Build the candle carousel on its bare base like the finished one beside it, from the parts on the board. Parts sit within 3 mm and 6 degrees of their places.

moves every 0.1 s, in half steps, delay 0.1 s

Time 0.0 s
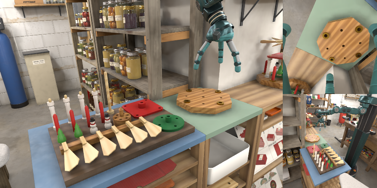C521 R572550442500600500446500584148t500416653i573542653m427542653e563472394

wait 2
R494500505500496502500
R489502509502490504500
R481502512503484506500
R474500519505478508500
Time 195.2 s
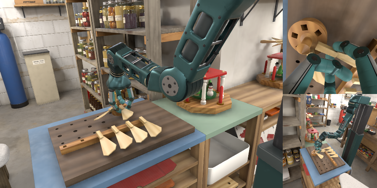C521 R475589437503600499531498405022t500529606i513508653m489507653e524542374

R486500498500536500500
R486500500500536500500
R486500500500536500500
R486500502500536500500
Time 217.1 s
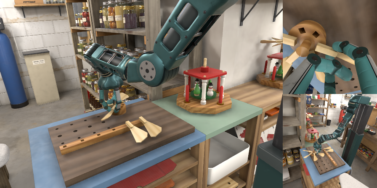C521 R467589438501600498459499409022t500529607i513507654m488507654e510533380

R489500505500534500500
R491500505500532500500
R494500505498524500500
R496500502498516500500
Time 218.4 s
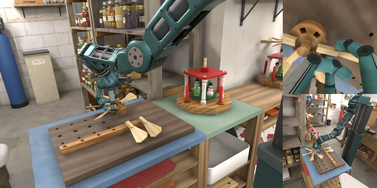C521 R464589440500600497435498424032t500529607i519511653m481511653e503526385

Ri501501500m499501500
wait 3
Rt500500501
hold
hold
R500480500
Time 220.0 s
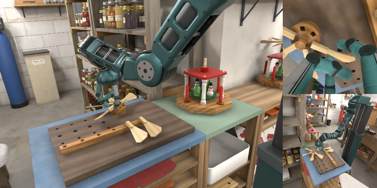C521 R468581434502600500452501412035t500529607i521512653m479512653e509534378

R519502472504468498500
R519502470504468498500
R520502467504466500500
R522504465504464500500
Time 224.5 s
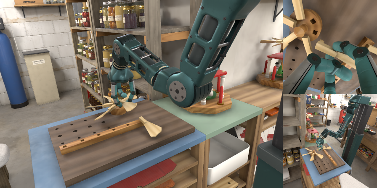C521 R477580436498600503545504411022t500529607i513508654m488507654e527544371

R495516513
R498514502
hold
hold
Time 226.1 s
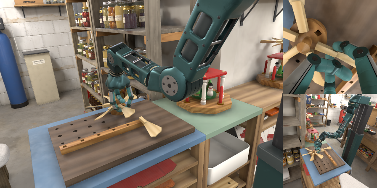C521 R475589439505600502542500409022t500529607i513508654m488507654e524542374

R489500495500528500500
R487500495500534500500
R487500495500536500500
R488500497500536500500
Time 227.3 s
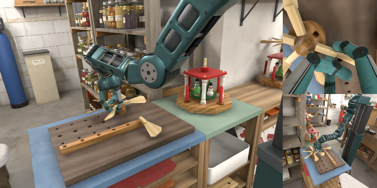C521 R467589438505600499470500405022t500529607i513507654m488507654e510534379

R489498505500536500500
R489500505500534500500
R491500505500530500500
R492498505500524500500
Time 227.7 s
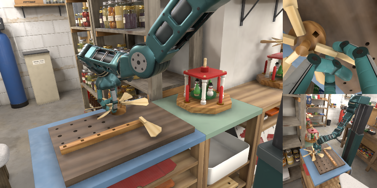C521 R465589439504600497446500416022t500529607i513507654m488507654e504528383

R496498504500516500500
hold
R500500500498502500500
hold
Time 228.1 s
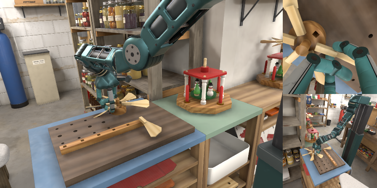C521 R464588439504600497436500423022t500529607i513507654m488507654e501524386

hold
hold
hold
Ri508504500m492505500
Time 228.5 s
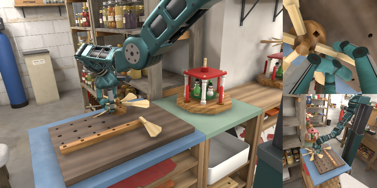C521 R464588439504600496436500423022t500529607i513507654m488507654e501523386

Ri507504499m493504499
Ri507504499m493504499
Ri507504500m493504500
Ri503502500m497502500
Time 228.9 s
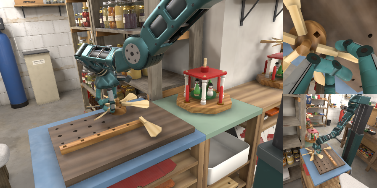C521 R464589439504600496436500423031t500529607i518511653m482510653e501523386

Ri501500500m499501500
hold
hold
hold
R500482500
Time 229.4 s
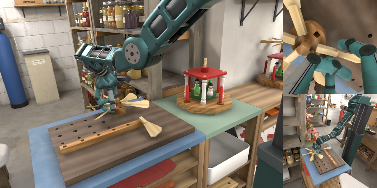C521 R464589439504600496436500423035t500529607i521512653m479512653e501523386

R500464500
R506466495502494500500
R513476490502486500500
R520488484502480500500
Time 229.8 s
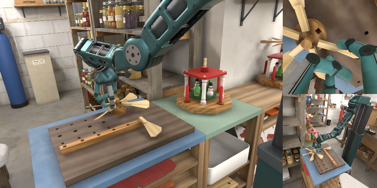C521 R464583439504600497437500422035t500529607i521512653m479512653e502525385

R524496481504476498500
R528502479504474498500
R528500479504472500500
R530502477502470500500
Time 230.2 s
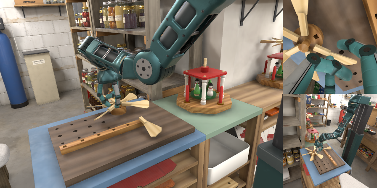C521 R469582435505600500451502413035t500529607i521512653m479512653e509533379

R531502474502468500500
R535502472504466500500
R537502472506464501500
R537504470504462502500
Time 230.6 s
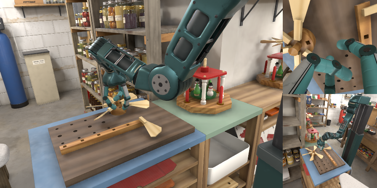C521 R476582430505600504473505404035t500529607i521512653m479512653e519541371

R537504472504464502500
R537504472504464502500
R537502472504464502500
R535502474504464502500
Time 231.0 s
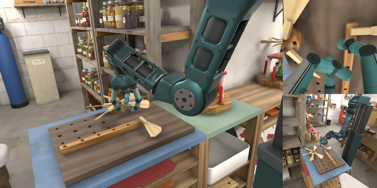C521 R484583424502600508501508400035t500529607i521512653m479512653e531547361

R533504474504466502500
R533504474502468502500
R532504476502470502500
R530504479502470502500
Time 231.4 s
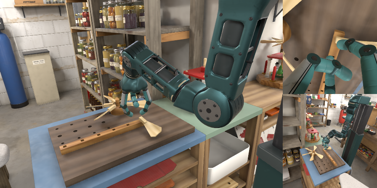C521 R491583418498599511526511404035t500529607i521512653m479512653e543550353

R528506479502472502500
R520514484502480502500
R513526488502488502500
R508534495500494502500
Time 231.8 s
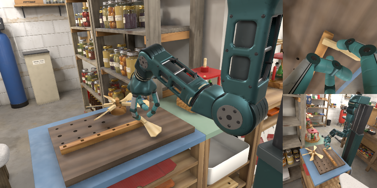C521 R497585414494599512544513411035t500529607i521512653m479512653e550551345

R502536498
R500522500
R500508500
hold
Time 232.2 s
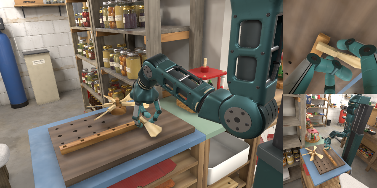C521 R498591413493599512546514412035t500529607i521512653m479512653e553551343

hold
Ri491495500m509495500
Ri491495499m509495499
Ri490494498m510494498
Ri489493496m511493496
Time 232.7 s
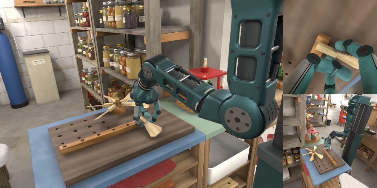C521 R498591413493599512546514412027t500529607i516509653m484509653e553551343

Ri489493496m512493496
Rm512493495
Ri489494495m511494495
hold
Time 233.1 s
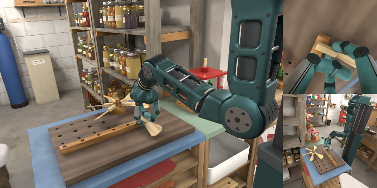C521 R498591413493599512546514412022t500529607i513507653m488507653e553551342

hold
Rt500500499
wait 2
R500480500
R498462502
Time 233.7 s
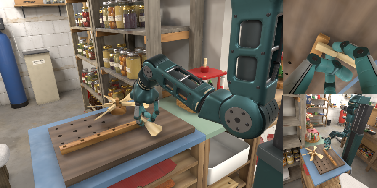C521 R498591413493599512546514412022t500529606i513507654m488507653e553551342

R491462511
R481470524498502498500
R461478547494504497500
R443484567492506497500
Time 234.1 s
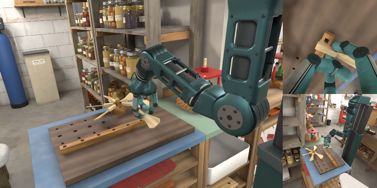C521 R496584416494599512546514412022t500529606i513507654m488507653e549551347

R433486580490508497500
R431488584490508497500
R440490573492508497500
R454494558496506498500
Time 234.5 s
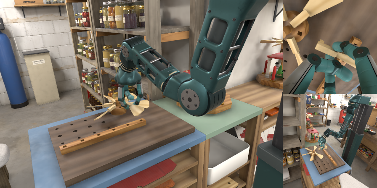C521 R482581431497600505541506409022t500529606i513507654m488507653e532547366

R472506533498504500500
R488516515
R496514504500500500500
hold
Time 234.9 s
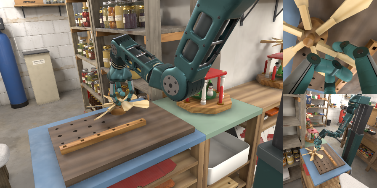C521 R475582440498600502538502408022t500529606i513507654m488507653e525542374

hold
hold
R498504496502498500500
R497510494504494498500
R500516496500496496500
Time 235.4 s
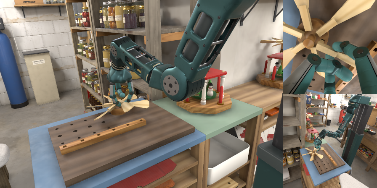C521 R475583440498600502539503408022t500529606i513507654m488507653e525542374

R500520498496498496500
R498522500494500497500
R500522500494500497500
R502514500
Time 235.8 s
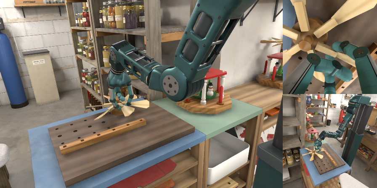C521 R475587439501600500541500409022t500529606i513507654m488507653e525542374

hold
hold
R500500500
Ri507504500m493504500
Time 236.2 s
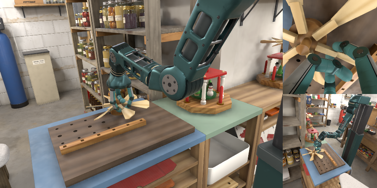C521 R475589439502600499541498409022t500529606i513507654m488507653e524542375

Ri507504499m493504499
Ri507504499m493504499
Ri507504500m492505500
Ri503502500m496502500
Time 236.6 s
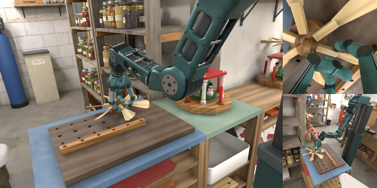C521 R475589439502600499541498409030t500529606i518511653m483510652e524542375

Ri501500500m499501500
hold
hold
hold
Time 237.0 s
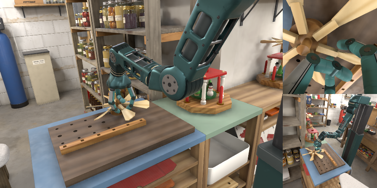C521 R475589439502600499541498409035t500529606i521512653m479512652e524542375

hold
R500480500t500488522i495497500m504498500
R500458500t500451544i501500500m499500500
R500440500t500447541i506503500m494503500
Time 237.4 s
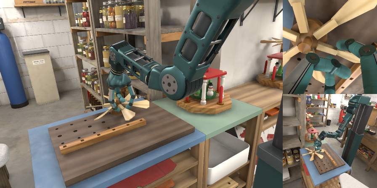C521 R475586439501600499541498409029t500524617i519511653m481511652e524542375

R500434500t500454524i512507500m488507500
R498448504500504500500t500467507i515509500m485509500
R497468506500510500500t500475503i516509500m483510500
R493486513500520500500t500476501i517510500m483510500
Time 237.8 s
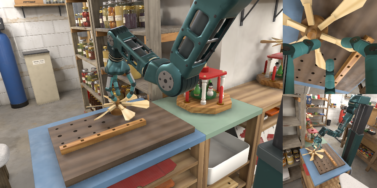C521 R475574439501600499539499408053t500467652i531518653m469518653e522540377

R490496517500526500500m488507500
R486502522500532500500
R487502524500536500500
R487502524502536502500
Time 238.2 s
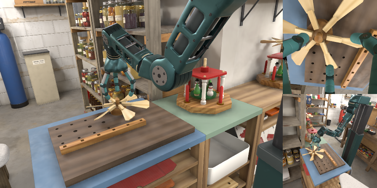C521 R473573443501600499519499402087t500448652i545526653m455526653e518537380

R489504523502534502500
R490504519502528500500
R492504515502522500500
R495516509500514500500
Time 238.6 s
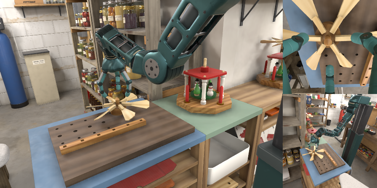C521 R470574448500600500496500400088t500448652i545526653m455526653e514533384

R496524504500506500500
R500518500
hold
hold
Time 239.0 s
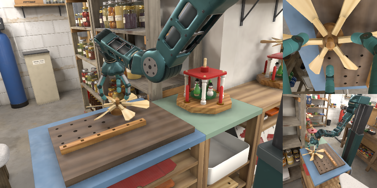C521 R470578449500600500491500400088t500448652i545526653m455526653e513532385

hold
R500516498
R500532498
R500540498
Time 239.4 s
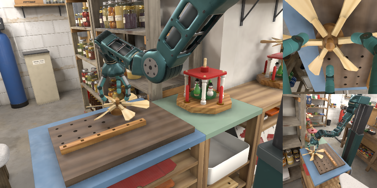C521 R470580449500600500491500400088t500448652i545526653m455526653e513533384

R500540500
R500540500
R500538500
R500534500
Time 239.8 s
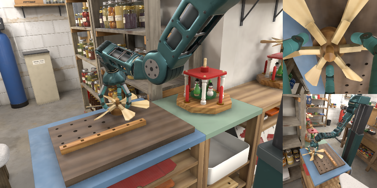C521 R470589448500600500491500400088t500448652i545526653m455526653e514534383

R500528500
R500516500
hold
hold
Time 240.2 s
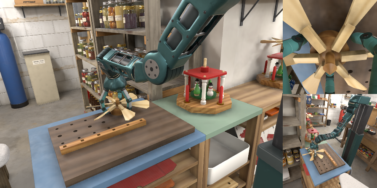C521 R470593449500600500491500400088t500448652i545526653m455526653e514534383

Rt500503500i498499500m502499500
Rt500505500i496498500m504498500
Rt500505500
Rt500505500i496498500m504498500
Rt500505500i496497500m504497500
Rt500505500i496497500m504497500
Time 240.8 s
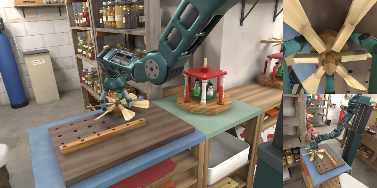C521 R470593449500600500491500400079t500453652i542524653m458524653e514534383

Rt500505500i496497500m504497500
Rt500499500i495497500m504497500
Rt500501500i499500500m501500500
Rt500505500i494497499m506497499
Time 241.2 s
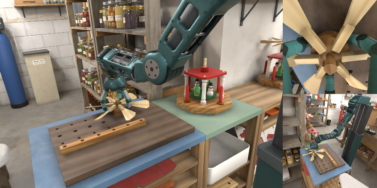C521 R470593449500600500491500400071t500457652i539522653m462522653e514534383

Rt500510498i489494497m511494497
Rt500512497i485491496m515491496
R502496500
R506482499500502500500t500512497i485491496m515492496
